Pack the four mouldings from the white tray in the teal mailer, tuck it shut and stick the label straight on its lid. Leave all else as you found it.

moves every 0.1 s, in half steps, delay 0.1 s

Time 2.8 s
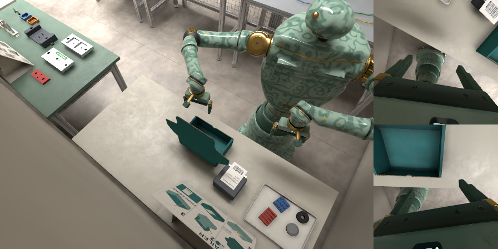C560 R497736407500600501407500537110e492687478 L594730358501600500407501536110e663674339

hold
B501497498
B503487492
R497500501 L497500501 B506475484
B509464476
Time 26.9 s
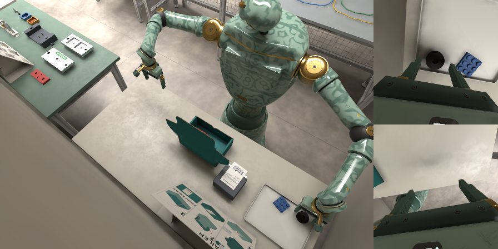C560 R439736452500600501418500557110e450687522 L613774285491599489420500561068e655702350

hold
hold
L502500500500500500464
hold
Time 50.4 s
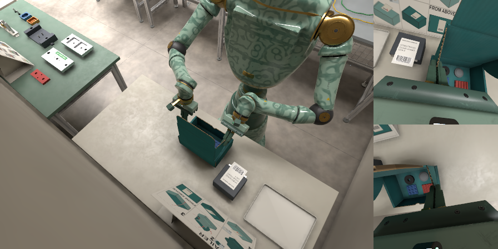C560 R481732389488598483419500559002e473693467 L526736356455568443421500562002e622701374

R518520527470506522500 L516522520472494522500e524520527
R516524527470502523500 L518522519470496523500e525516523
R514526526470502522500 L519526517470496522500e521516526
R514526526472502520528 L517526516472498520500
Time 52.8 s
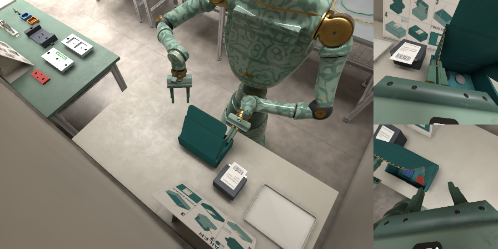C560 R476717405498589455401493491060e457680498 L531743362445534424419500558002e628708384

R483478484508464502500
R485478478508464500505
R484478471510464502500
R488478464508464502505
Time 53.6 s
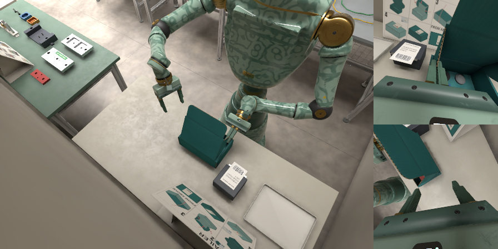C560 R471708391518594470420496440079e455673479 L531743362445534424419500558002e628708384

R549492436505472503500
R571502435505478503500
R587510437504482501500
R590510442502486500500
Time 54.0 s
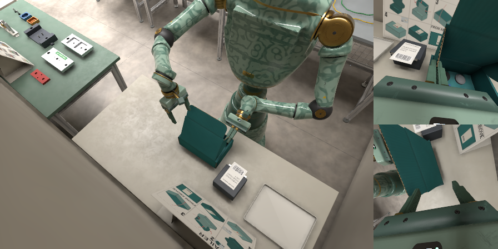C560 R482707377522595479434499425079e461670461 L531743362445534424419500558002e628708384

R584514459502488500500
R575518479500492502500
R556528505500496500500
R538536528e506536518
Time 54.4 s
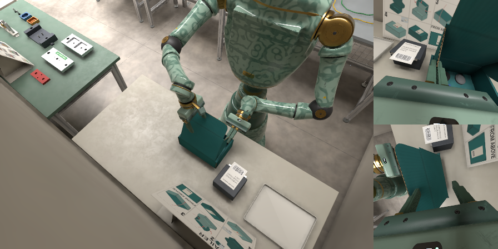C560 R499711370523596482440499420079e470671449 L531743362445534424419500559002e628708384

R525548531
R518558527500500500494
R512564519
R507566512498500501477
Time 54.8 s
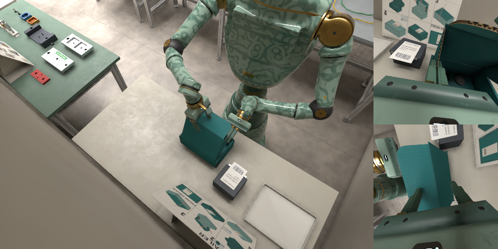C560 R504721375524596483441501420073e471678452 L531744362444534424419499559002e628708384

R501558504
R493546496 L499498504500502502520
R495530497
hold
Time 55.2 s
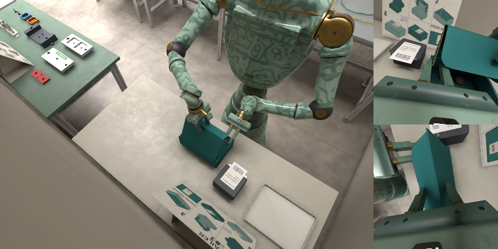C560 R505731376524596483441500419050e473684455 L531744362444534424419500559022e628708384

hold
hold
hold
L514490520
L530480538
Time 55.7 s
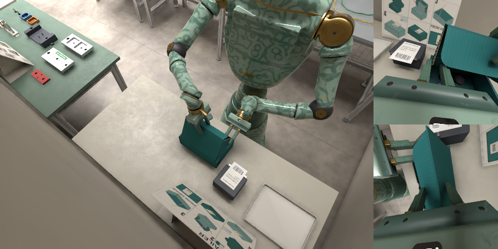C560 R505731376523596482441500419050e474685455 L531743363444534424419500559022e628708384

L544478540502498499500
L552480525508498494500e545494501
L565484493514502487500e558474475
L574490465517504480503e570456457
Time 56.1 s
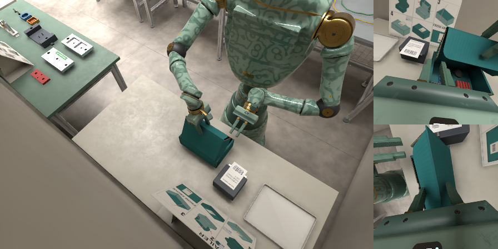C560 R505731376523596482441499419050e474685455 L541739370445539426419500559022e636708386

L564492458508510475500e558450455
R498504501500502502500 L542492465496516472500e540452456
R503514511487502509500 L526492469490520473500
R511526521475500519500 L521492474488520472503
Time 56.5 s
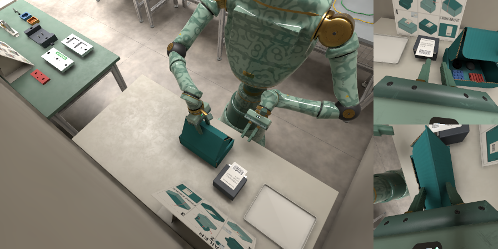C560 R505732376522596481440498420050e474685455 L553737362447551432426512566025e648699377

R518534529472500522500 L518494478488520474500
R520540529472500522500 L517494480488522474500
R517544525472500522500 L516494477488522474500
R514540520470502522500 L516494475486522474503
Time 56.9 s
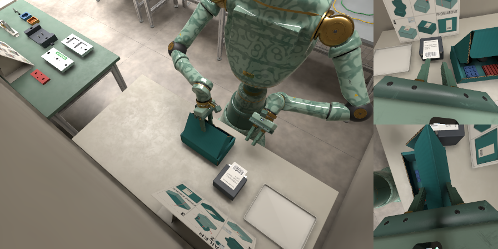C560 R508737381506592460443471423050e473692466 L557736357447555436442532575028e652691370

R512540519470502522500 L518494476486522474500
R510542517470500523500 L518492478488522474500
R509544515470500523500 L516492477487522476500
R507540512472500522500 L516494477487520476500e509464482
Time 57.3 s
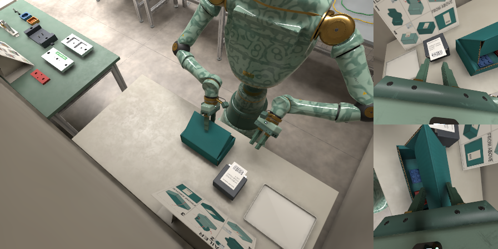C560 R511745384492580440450445433050e477700477 L561734352448559439462548579031e655683366

R502526509483500512500 L510498486491512485500
L503498495497504495503
hold
hold
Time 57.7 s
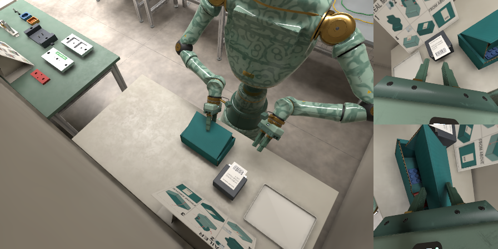C560 R512749385486572432455434440050e480704483 L563734349449561440473555579034e657678364

hold
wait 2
R502506507512502493503 L506498491495508488500
R508508510523502483508 L513494482490516481500
R512506511528502480500 L510496486493512486500
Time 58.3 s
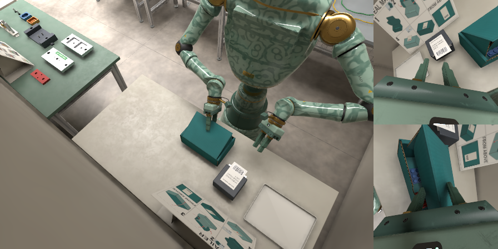C560 R513750386488576436452439436059e480704482 L563733348449562440479558578034e657677363

R512506511528502478507
R511506513528502478500
R509506513530500478503
R507506512530500478500
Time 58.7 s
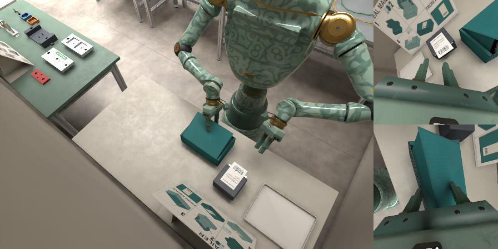C560 R515751388500588453444461427070e479702477 L564733347450563441484561578034e658675362

R506506510528500478500
R506508508528500478500
R504510507528500478500
R503516505523500481500
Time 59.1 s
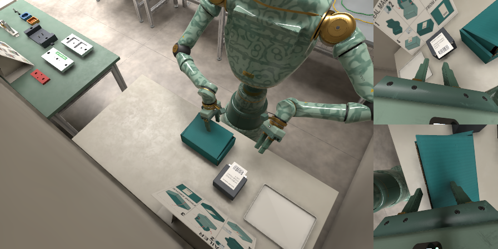C560 R516752390515595472439486422070e478699472 L564733347450563441484561578034e658675362

R501522502518500486500
R501526502510500492500
R500526502502500499500
R500520502
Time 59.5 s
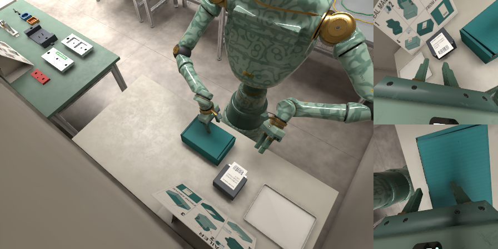C560 R517756391524596482439500421070e479698468 L564733347450563441484561578034e658675362

R500502502
R493464502502500500500
R481428502503500503476
R451426507504500507500
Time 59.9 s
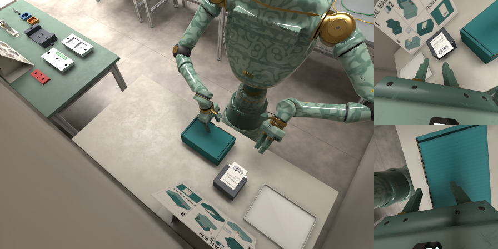C560 R516753391523596482439500421065e478698468 L564733347450563441484561578034e658675362

R421446512508500510474
R404460514509500513500
R400468513511500513477
R400470515511500513500
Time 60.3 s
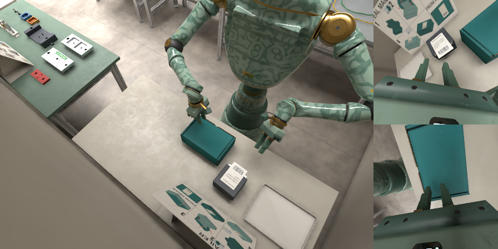C560 R499742393515598488439499421009e469689468 L564733347450563441484561578034e658675362

R406472514511500513500 L502498500
R440480508
R479492503
hold
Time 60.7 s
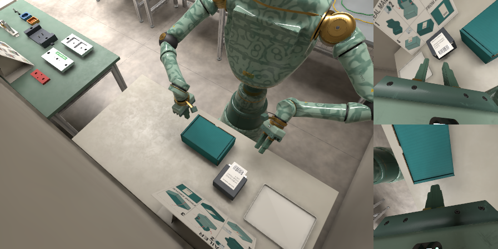C560 R483737395509599493439500421000e464682469 L564733347450563441484561578034e658675362

hold
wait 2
R500502500
hold
hold
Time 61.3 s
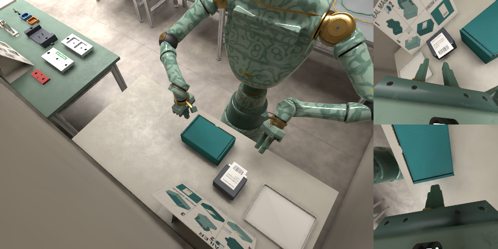C560 R483737395508599494439500421000e464682469 L564733347450563441484561578034e658675362

hold
L492514498487506495500
L485528494475512492500
L482534491471514491500
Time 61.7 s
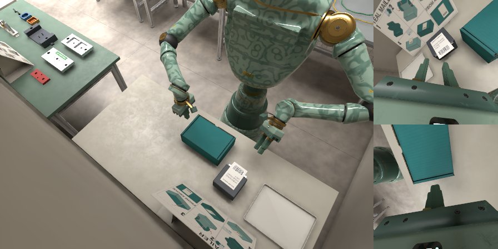C560 R483737395508599493439500421000e464682469 L563735346450560438488566574034e657676362

L483532494471514491500
L483532494470514489500
L483532494470514489500
L481532493471514491500e468522503
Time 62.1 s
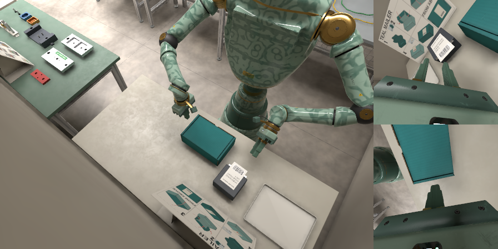C560 R483737395508599493439500421000e464682469 L559742344447550432501581559034e651682364

L481532493471514491500
L481532493471514491500
L483532494471512491500
L483532494472512489500
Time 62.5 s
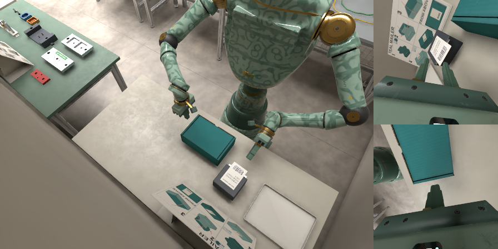C560 R483737395508599494439500421000e464682469 L555749343443539428512591540034e645687365

L484530496474512489500
L490518498483508494500
L496506501494504499500
hold
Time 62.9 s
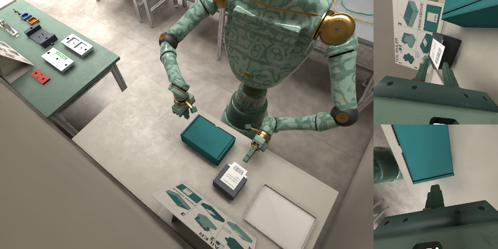C560 R483737395509599494439500421000e464682469 L552754342439531427520595523034e639692367

L502498500
L500500498
L491506485
L480510472500498500500
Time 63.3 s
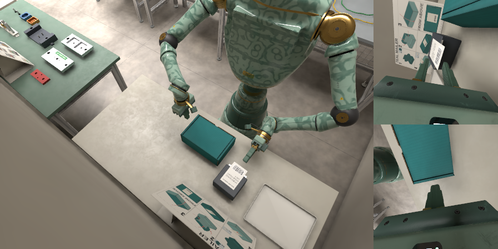C560 R483737395508599493439500421000e464682469 L552755341439531427520595524034e639692367

L475512467e468500494
Re504506499 L477512470
L486506482
L497502495
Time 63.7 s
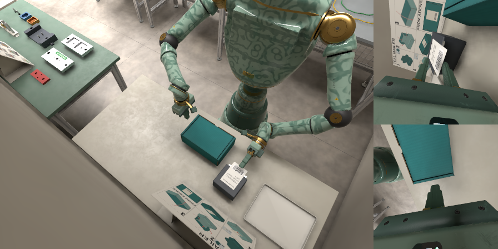C560 R483737395509599494439500421000e464683469 L547757334440530426519595524034e633692366

hold
L502498500500500500466
hold
hold
hold
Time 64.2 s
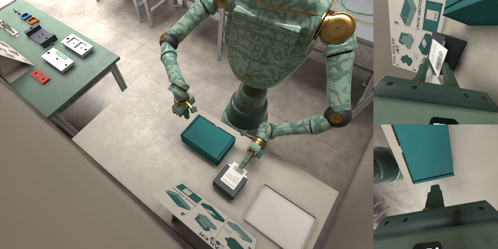C560 R483737395509599493439500421000e464683469 L547757334440531426519595524034e633692366

hold
hold
hold
hold
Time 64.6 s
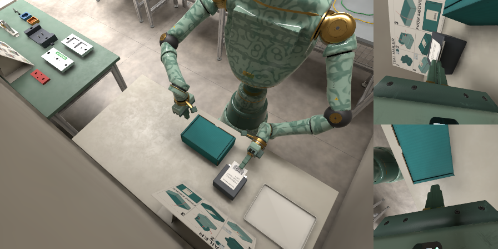C560 R483737395509599493439500421000e464683469 L547757334440531426520595524000e633692366

hold
L503472505
L508444510502500499500
R502498500 L516426518508500494500
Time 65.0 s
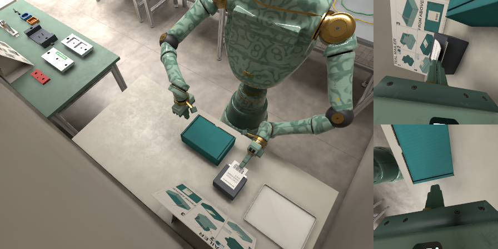C560 R483737395509599494439500421000e464683470 L547753335440531426520595524000e634691365

L517416523513500491500e540450473
L506416534515500489500e527452476
L490424549515502487500e506470483
L464450565511500490500e472504495
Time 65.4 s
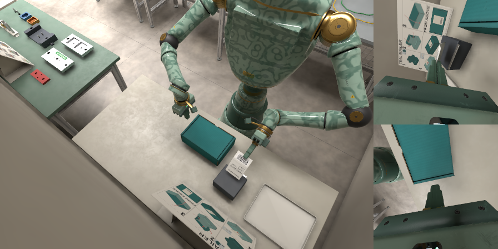C560 R484737395509599494439500421000e464683469 L550736341443543430527591533000e642682360

L441476574e438536510
L428492577502498499500e421550522
L424498574502498499500e417552529
L424500574502498499500e413550536
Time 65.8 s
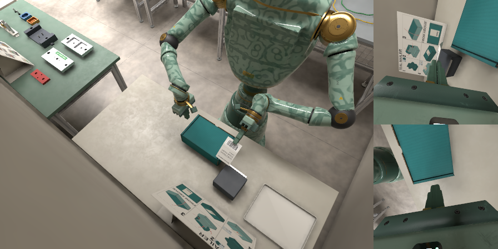C560 R483737395508599494439500421000e464683469 L537732357444548432530588537000e631686361

L424504574502498499500e413546543
L425504572502498499500e416540549
L427508573503498497500e418536556
L430514576e419532561
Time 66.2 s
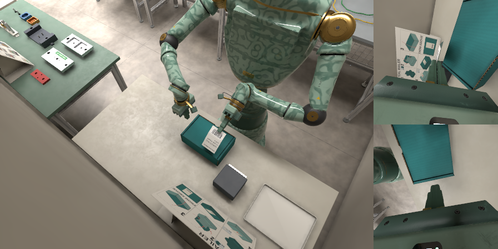C560 R483737395508599494439500421000e464683469 L518733374447550432531587539000e608698374

L437518573502500499500e428524561
L461510548502500499500
L487502518
hold
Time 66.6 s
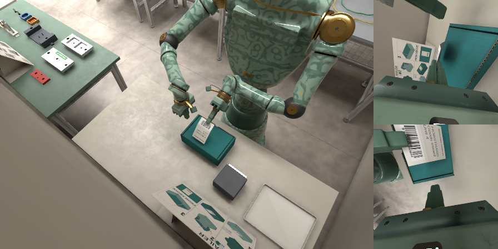C560 R483737395509599493439500421000e464683469 L509736384448551432532586540000e598702382

hold
hold
hold
L502514500
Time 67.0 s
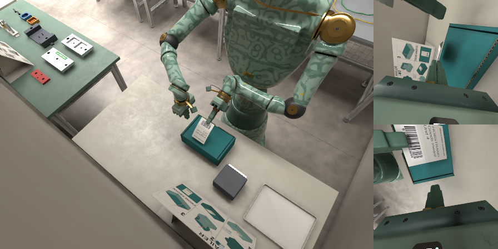C560 R483737395509599493439500421000e464683469 L509736384447551432532586540000e598702382

L504530499
L507534504
R505502495 L510530511
R526512467 L513530515
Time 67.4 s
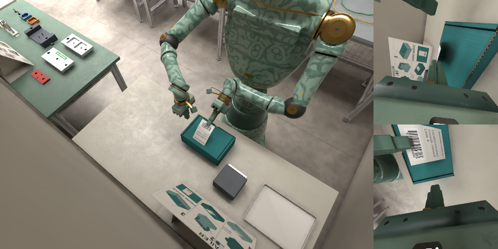C560 R483737395509599494439500421000e464683469 L510742384447551432532586540000e599702383

R550522438 L513530515
R562528423500502502500 L512530511
R562532424 L510532509e501504504
R547542443 L506534510
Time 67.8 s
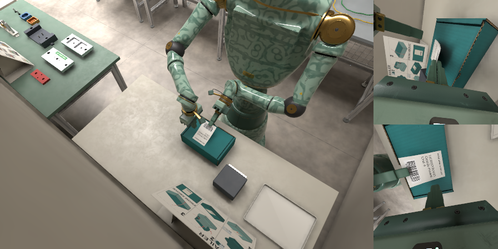C560 R494743382508599494439500421000e472685458 L513748387447551432532586540000e600705385

R529552464 L502530507
R513554482 L503518505
R503548495
R500538500
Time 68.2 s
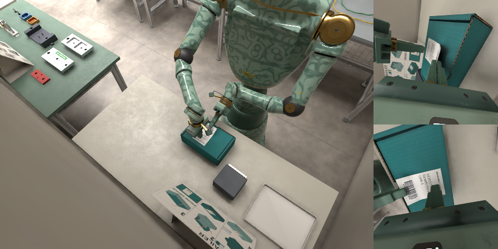C560 R499755375508599494439500421000e483689449 L514753388447551432532586540000e600705387

R500528502 L500500500
R500514500
R502508500
hold
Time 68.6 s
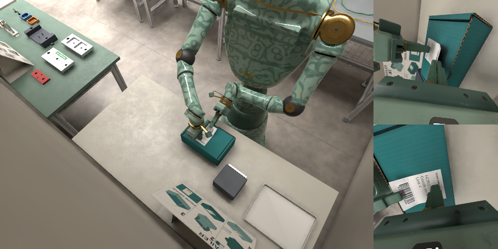C560 R499757376508599493438500421000e484690449 L514753388447551432532586540000e600705387

hold
L500500500502500500510
L500500500502500500508
hold
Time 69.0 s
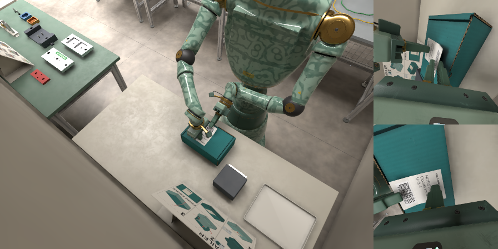C560 R499757376508599493438499421000e484690449 L514754388448552432532586540009e600705387

hold
L508494508500500502507
L521488524
L543476519507500496518
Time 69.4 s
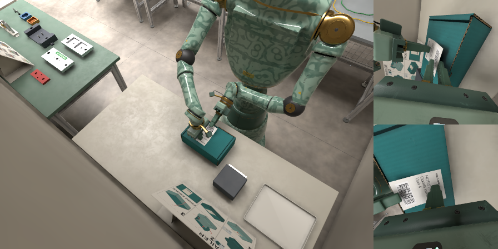C560 R499757376508599493438500421000e484690449 L515753390447551432532586540013e600706387

L563462487515500487500e557492460
L578458459521500482513e572478439
L582458444523500481500e578468435
R500498500 L580466435521500482510e581460437
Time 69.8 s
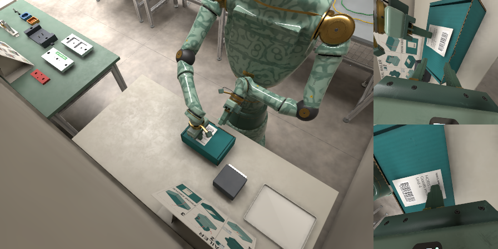C560 R499757376508599493438499421000e484690449 L531744385453566441541575552042e616703377

R500482500 L577474428518500484500e581450439
R513474515 L579480422516500485509e582442442
R534484545 L581482423515500487500e585434447
R537506550 L580484425515500487509e585430455
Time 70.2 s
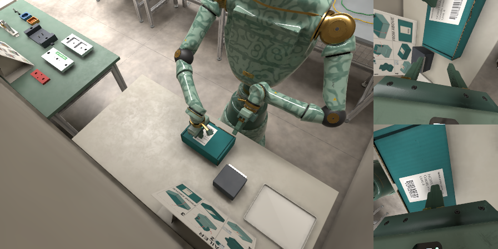C560 R501754378508599493438499421000e482690451 L546740371460576449547565560061e629695368

R520526528 L580484425514500487500e583424465
R506528508 L579484422514500487510
R501516502 L579484422515500487500
R500498502 L562486441513500491500
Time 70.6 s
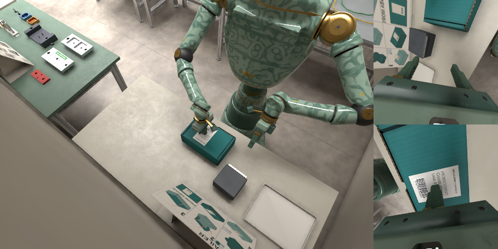C560 R505758383508599493438499421000e481693456 L563736355467585458553553566080e647679360

R500482502 L529492472
R513474515
R533486543
R539508551
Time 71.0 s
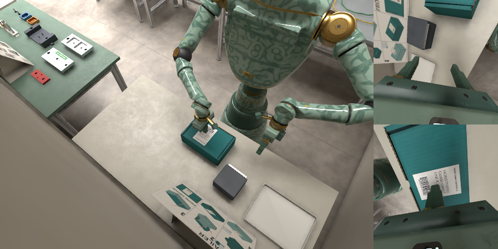C560 R507754385508599493438499421000e480692456 L569735350470587462554549569080e655671359

R520526528
R506528508
R500514500
R500484502
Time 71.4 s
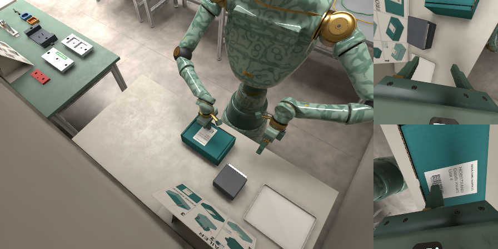C560 R511758391508599493438499421000e480695461 L569735350470587462554549568080e655672359

R499440504
R481420520500500500516
R453440548
R433466570500500498532
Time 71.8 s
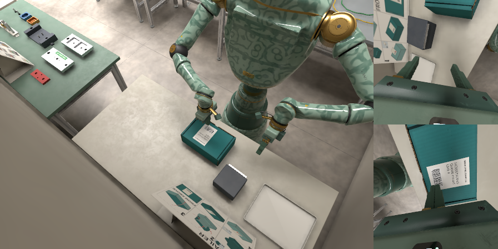C560 R508747394508599493438499421014e475692462 L569735350470587462554549569080e655672359

R426476577
R423480578502500500516
R426480577e460474587
R425480579502500500516
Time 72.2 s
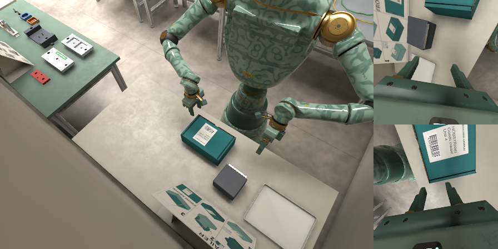C560 R492742410508599493438499421048e463686478 L569735350470587462554549568080e655672359

R425480579
R425480579500500498516
R425480579
R442484562
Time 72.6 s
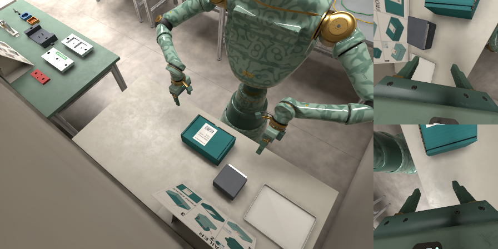C560 R476737426508599493438500421080e457679498 L569735350470587462554549568080e655672359

R472492530
hold
hold
hold
